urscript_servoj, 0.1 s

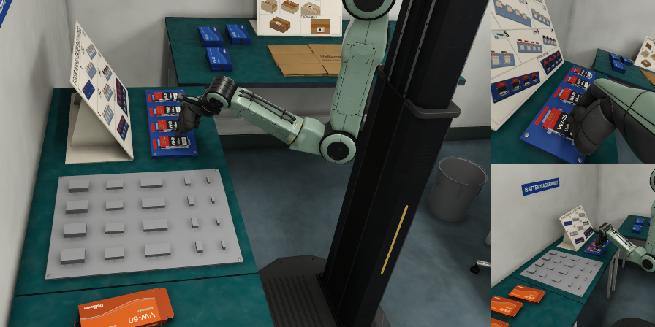R joints 24 -8 118 -27 -79 72, 462 -256 45, 34 -1 -94, -3 -100 0, 0, tips 27 53 97, 23 61 150, 8 52 90, -14 49 80. Torso joints 671. Base. Camera 628 1053 911, -23 -77 -59, -97 21 9
servoj([0.4255, -0.1321, 2.0560, -0.4753, -1.3741, 1.2494])
rq_move(255)
set_thumb([0.027, 0.053, 0.097])
set_index([0.023, 0.061, 0.150])
set_middle([0.008, 0.052, 0.090])
set_ring([-0.014, 0.049, 0.080])
set_torso([0.671])
set_base([0.000, 0.000, 0.0000])

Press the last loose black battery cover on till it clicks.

servoj([0.3940, -0.1399, 2.1302, -0.4854, -1.4482, 1.2439])
set_index([0.023, 0.059, 0.150])
set_base([0.000, 0.000, 0.0002])
